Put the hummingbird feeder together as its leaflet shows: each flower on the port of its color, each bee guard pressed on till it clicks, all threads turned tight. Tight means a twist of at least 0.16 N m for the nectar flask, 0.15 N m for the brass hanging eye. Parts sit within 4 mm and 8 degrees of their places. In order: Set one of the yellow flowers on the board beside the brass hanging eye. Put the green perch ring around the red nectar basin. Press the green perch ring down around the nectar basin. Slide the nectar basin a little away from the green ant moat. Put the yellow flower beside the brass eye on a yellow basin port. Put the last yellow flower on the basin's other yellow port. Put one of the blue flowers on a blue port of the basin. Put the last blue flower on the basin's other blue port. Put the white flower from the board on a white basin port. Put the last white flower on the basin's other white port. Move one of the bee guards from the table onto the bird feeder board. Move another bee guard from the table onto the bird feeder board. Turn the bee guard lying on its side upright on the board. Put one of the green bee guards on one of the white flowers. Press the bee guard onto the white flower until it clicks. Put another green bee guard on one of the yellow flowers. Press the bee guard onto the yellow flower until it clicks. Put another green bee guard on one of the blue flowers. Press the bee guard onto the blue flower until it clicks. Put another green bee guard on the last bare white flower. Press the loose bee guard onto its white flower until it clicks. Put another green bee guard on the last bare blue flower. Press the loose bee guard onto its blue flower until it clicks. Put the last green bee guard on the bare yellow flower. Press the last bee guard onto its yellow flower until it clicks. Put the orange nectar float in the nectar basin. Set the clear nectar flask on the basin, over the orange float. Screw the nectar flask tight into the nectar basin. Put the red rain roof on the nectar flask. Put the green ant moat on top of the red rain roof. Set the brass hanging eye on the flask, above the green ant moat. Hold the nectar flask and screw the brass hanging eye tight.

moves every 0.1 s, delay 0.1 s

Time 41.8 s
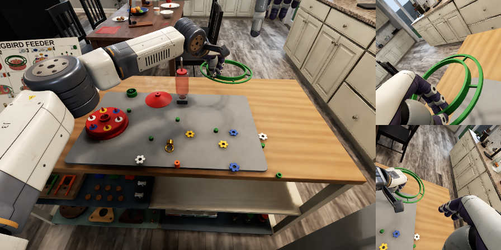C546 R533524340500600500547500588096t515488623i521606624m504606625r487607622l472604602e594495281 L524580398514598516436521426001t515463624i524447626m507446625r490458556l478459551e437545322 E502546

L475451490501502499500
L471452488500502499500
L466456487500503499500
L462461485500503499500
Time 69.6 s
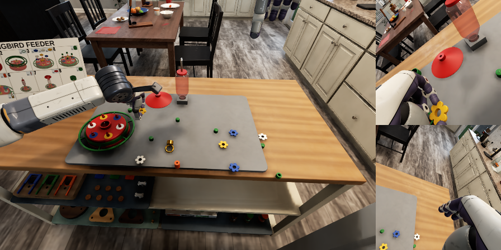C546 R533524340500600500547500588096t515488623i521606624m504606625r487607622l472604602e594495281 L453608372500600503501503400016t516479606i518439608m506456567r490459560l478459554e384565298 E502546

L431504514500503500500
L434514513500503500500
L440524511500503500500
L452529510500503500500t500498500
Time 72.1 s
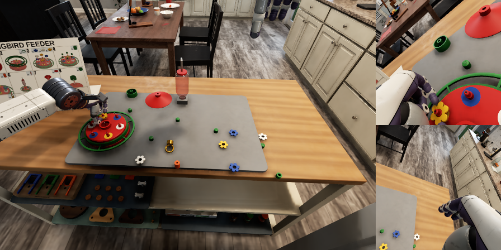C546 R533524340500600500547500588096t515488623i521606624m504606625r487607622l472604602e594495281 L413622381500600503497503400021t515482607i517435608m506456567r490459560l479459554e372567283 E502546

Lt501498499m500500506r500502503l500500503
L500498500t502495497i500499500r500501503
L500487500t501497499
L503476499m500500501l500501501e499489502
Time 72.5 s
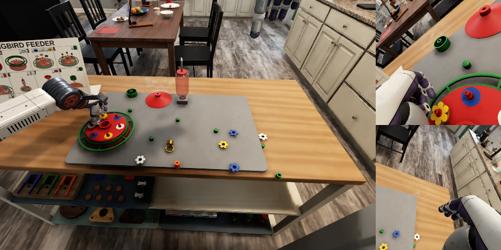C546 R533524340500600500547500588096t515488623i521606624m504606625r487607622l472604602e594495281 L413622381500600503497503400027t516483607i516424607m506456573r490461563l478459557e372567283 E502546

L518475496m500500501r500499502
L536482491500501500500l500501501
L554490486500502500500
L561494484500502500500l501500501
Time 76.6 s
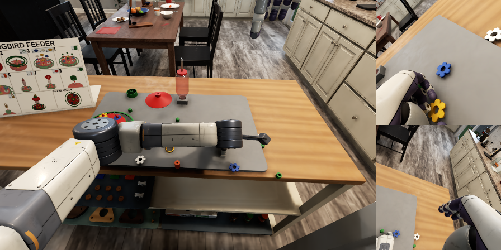C546 R533524340500600500547500588096t515488623i521606624m504606625r487607622l472604602e594495281 L532632349500600503486503401022t516480606i517429608m506456574r490459566l479461559e445583317 E502546

L500503502500499500500t500502500i500505500
Li500505500
Li500505500
Li500505500
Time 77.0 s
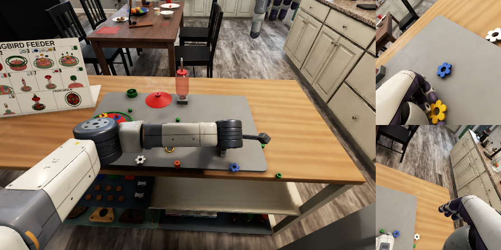C546 R533524340500600500547500588096t515488623i521606624m504606625r487607622l472604602e594495281 L532632350500600503487503401020t516480606i517434608m506456574r490459566l479461559e445583317 E502546

Li501505500
Li501505500
Lt500501501i500501500
Lt500498500i500501499m500500499r500500499l500500499
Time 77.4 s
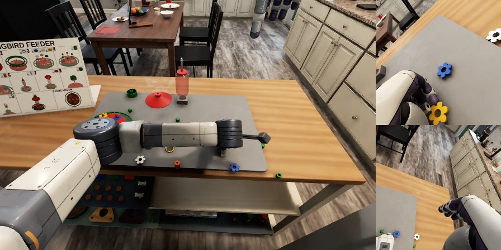C546 R533524340500600500547500588096t515488623i521606624m504606625r487607622l472604602e594495281 L532632350500600503487503401019t516481606i518439608m506456574r490459566l479461559e445583317 E502546

Lt500497500i500503498m500500497r500500497l500500497
Lt501497500
Lt501497500m500500497r500500497
L499501501t501497500i501504499m500500497r500500497l501499498
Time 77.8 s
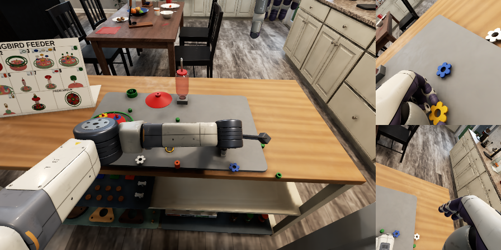C546 R533524340500600500547500588096t515488623i521606624m504606625r487607622l472604602e594495281 L532632350500600502487502401017t516479606i518439607m506456572r490460564l479461557e445583317 E502546

L499497501m500500497l501499498
L495492501m500500497r500500497l500499498
L486485501
L471480501m500500497r500500497l500500498
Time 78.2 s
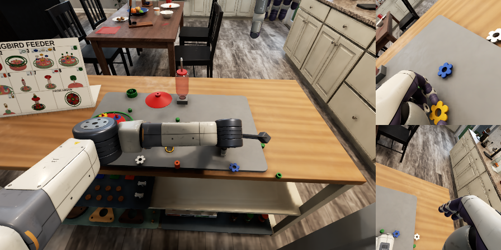C546 R533524340500600500547500588096t515488623i521606624m504606625r487607622l472604602e594495281 L531631349500600502487502401016t517478607i518438608m506456568r490460561l479460555e444582317 E502546

L455475502
L445473503500499500500e447485499
L440473503m500499499r500499499l500499499e443483495
L440475503500499500500e444482491
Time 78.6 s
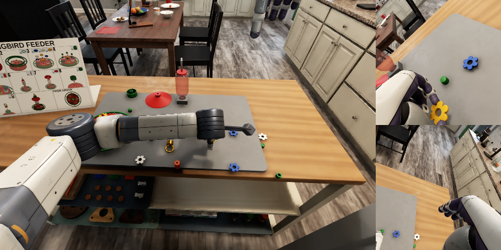C546 R533524340500600500547500588096t515488623i521606624m504606625r487607622l472604602e594495281 L517622350500600503488503401016t517478607i518438608m506456565r490460558l479460553e430578317 E502546

L440476503499499500500
L439477503499498500500t499498498r499498499
L439479503
L437482503e446485472
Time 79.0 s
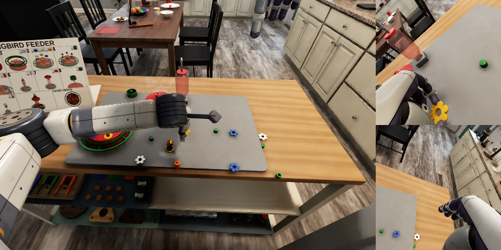C546 R533524340500600500547500588096t515488623i521606624m504606625r487607622l472604602e594495281 L490612352501600503490503401016t517478607i518438608m506455565r490458557l478459552e402571310 E502546

L437485503500499500500e448484468
L436488503e449486463
L436491503500499500500e454488460
L435496504e456489456
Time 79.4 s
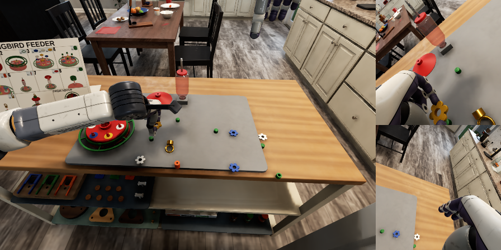C546 R533524340500600500547500588096t515488623i521606624m504606625r487607622l472604602e594495281 L469607353501600503491503400016t516478606i518438608m506455565r490457557l478458552e387567300 E502546

L436502504500499501500
L437510503
L439518503500498500500
L445524502
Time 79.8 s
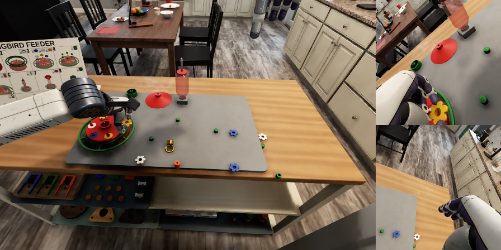C546 R533524340500600500547500588096t515488623i521606624m504606625r487607622l472604602e594495281 L444607355500600503492503400016t516478606i518438608m506455565r490457557l478458552e371564283 E502546

L455526502
L470521501
L486512501
hold
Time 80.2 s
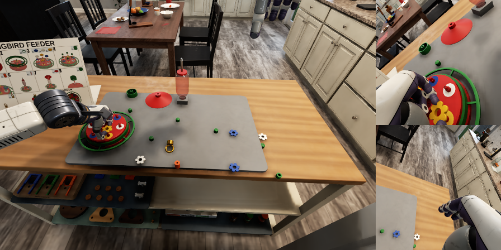C546 R533524340500600500547500588096t515488623i521606624m504606625r487607622l472604602e594495281 L426617355501600503493503400016t516478606i518438608m506455565r490457557l478458552e364563270 E502546

hold
hold
L500501501500495500500
L499502501500492500500
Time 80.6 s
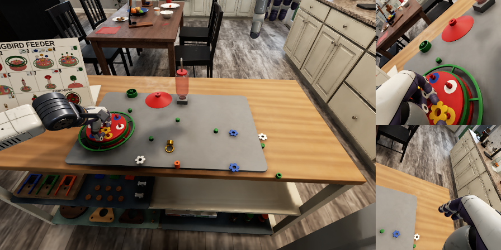C546 R533524340500600500547500588096t515488623i521606624m504606625r487607622l472604602e594495281 L425617355500600503493503400016t516478606i518438608m506455565r490457557l478458552e364563271 E502546

L499507501500493500500
L500510500
L500513500
L500512500
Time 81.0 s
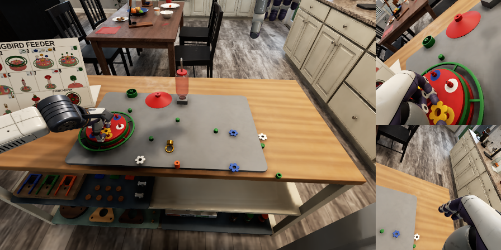C546 R533524340500600500547500588096t515488623i521606624m504606625r487607622l472604602e594495281 L425619356500600503501503400016t516478606i518438608m506455565r490457557l478458552e365564272 E502546

L500509500
hold
hold
hold
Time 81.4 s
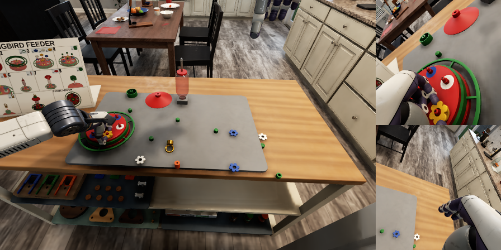C546 R533524340500600500547500588096t515488623i521606624m504606625r487607622l472604602e594495281 L425623356500600503501503400016t516478606i518438608m506455565r490457557l478458552e365566272 E502546

Lt500499500i500502499
Lt500500501i500501500
Lt500502500i500498500
Lt499504500i500496500
Lt498509503i499486499m500501502r500500502l500500502
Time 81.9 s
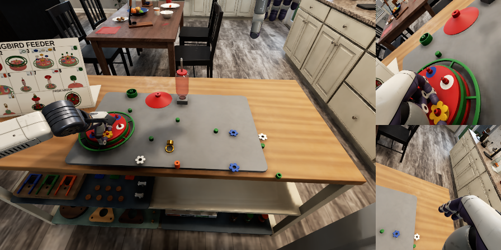C546 R533524340500600500547500588096t515488623i521606624m504606625r487607622l472604602e594495281 L425623356500600503501503400018t516479607i518437609m506455565r490457557l478458552e365566272 E502546

Lt499508503i498486499m500501505r500502503l500502504
Lt501501500i498487499m500500506r500501503l500501503
Lt501496497i498492499m500500506r501503504l501502504
L499493501m500500505r501502504l501501504
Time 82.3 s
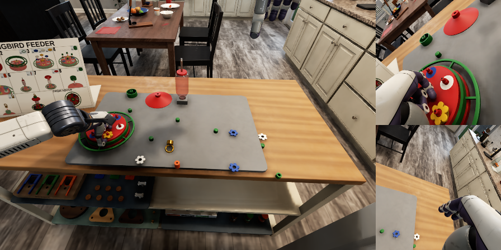C546 R533524340500600500547500588096t515488623i521606624m504606625r487607622l472604602e594495281 L425622356500600503501503400032t515487609i517423607m506456569r490459560l478460555e365565272 E502546

L499480501i498498500l501501503e499490501
L511473498500503500500i499501501r500500502
L531478492500508500500i500504501r500500502l500500501
L551487486499513500500
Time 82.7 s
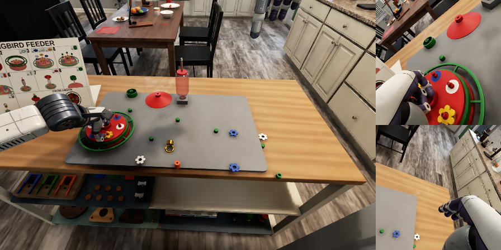C546 R533524340500600500547500588096t515488623i521606624m504606625r487607622l472604602e594495281 L426616356500600503500503400029t516482606i516420607m506456574r491461564l479461559e365563272 E502546

L563493484499515500500i500503500r499499501
L567495484500517500500i500502500r499499501
L569497483500517500500e525510536
L568498483500517500500e528508537
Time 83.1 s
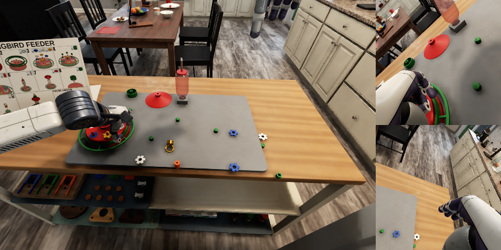C546 R533524340500600500547500588096t515488623i521606624m504606625r487607622l472604602e594495281 L448612350500600503481503402027t516482606i516424608m506456574r490460566l478461560e371565282 E502546

L569500482500517500500e533508539
L568500483500517500500e537509538
L569501483500517500500e542510538
L568502483500517500500e543509535
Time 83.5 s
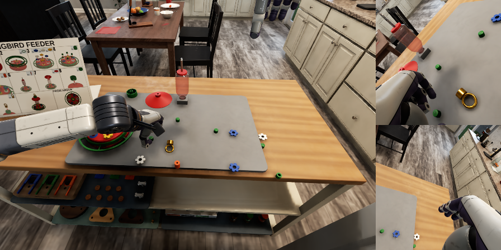C546 R533524340500600500547500588096t515488623i521606624m504606625r487607622l472604602e594495281 L474612343501600503459503409027t516482606i516425608m506456574r490460566l478461560e383569296 E502546

L568503482500518499500e547509532
L568503482500518499500e550509529
L569504482499517499500e554508527
L569506483500517500500e556506524
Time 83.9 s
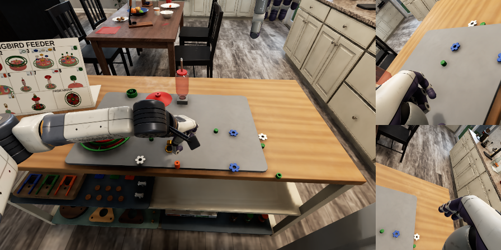C546 R533524340500600500547500588096t515488623i521606624m504606625r487607622l472604602e594495281 L500613336501600502439503421027t516482606i516425608m506456574r490460566l478461560e401572309 E502546

L567507483500517500500e556504520
L563508484500516500500
L555509486500514499500
L539508490500510499500
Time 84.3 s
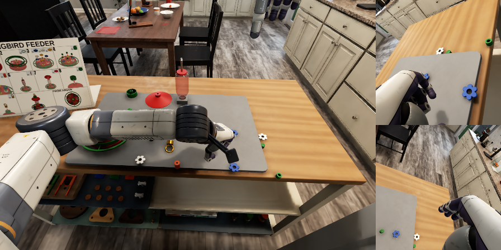C546 R533524340500600500547500588096t515488623i521606624m504606625r487607622l472604602e594495281 L526615329501600501423502436027t516482606i516425608m506456574r490460566l478461560e423574317 E502546

L519505494
hold
hold
hold
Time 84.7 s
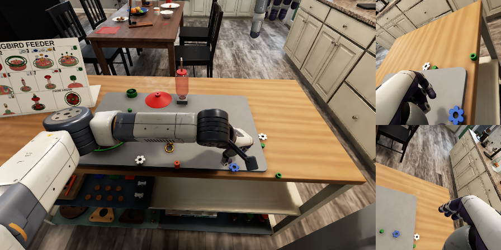C546 R533524340500600500547500588096t515488623i521606624m504606625r487607622l472604602e594495281 L536617326502600501418502443027t516482606i516425608m506456574r490460566l478461560e432576318 E502546

hold
hold
L503512499
L505524497500499500500
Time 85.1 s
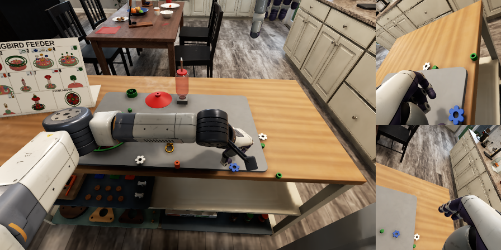C546 R533524340500600500547500588096t515488623i521606624m504606625r487607622l472604602e594495281 L536617326502600501418502443027t516482606i516425608m506456574r490460566l478461560e432576318 E502546

L505531497
L502529498
L501524499
L500520500
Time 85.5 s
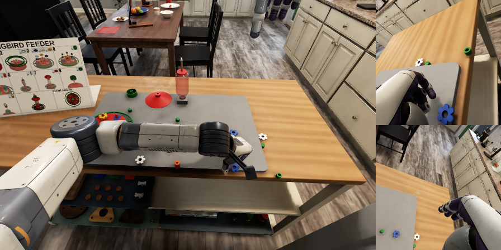C546 R533524340500600500547500588096t515488623i521606624m504606625r487607622l472604602e594495281 L538627325502600501418502443027t516482606i516425608m506456574r490460566l478461560e433582316 E502546

L500512500
hold
hold
L500500500500499500500t501496500i501505500
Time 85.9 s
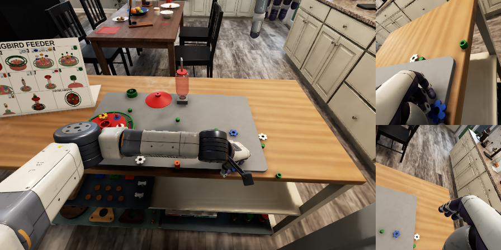C546 R533524340500600500547500588096t515488623i521606624m504606625r487607622l472604602e594495281 L538632325502600501418503442027t516482606i516425607m506456574r490460566l478461560e433585315 E502546

Le500497501
Lt501496500
Li500505500
Lt500498500i500505500
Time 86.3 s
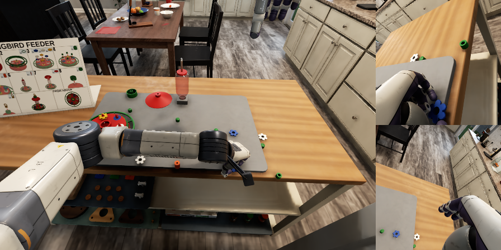C546 R533524340500600500547500588096t515488623i521606624m504606625r487607622l472604602e594495281 L538633325502600501419503442020t517478606i517430607m506456574r490460566l478461560e433584316 E502546

hold
Lt500496500i500505500
Li500500501
Lt500499499i500502499r500500499
Lt500499499m500500497r500500497l501500498
